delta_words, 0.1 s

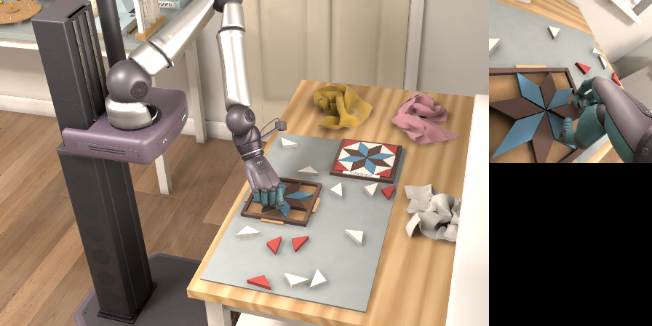R -3 1101 1374, 2 100 0, 44 -1 -90, 15, tips 17 25 106, 17 67 108, 7 44 67, -10 41 60, -21 41 54. Base. Camera 1123, -4 57 82, 100 7 0

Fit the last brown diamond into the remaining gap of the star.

R right 2 down 2 away 2 close 3t500501499i500497499m500500500r500500500l500500500
